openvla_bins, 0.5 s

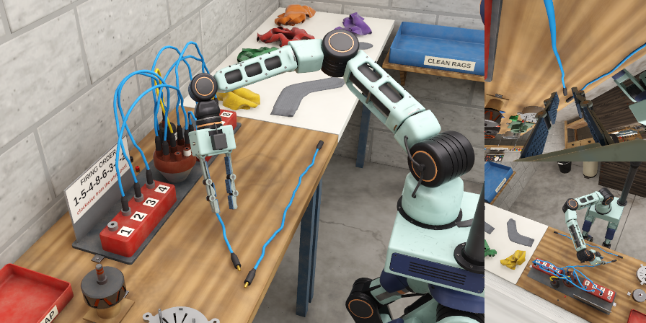R -46 99 1314, 18 98 4, 89 -18 42, 34. Base. Camera 924, -2 -83 -56

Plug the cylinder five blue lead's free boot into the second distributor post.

137 182 90 89 170 109 62 128 128 128
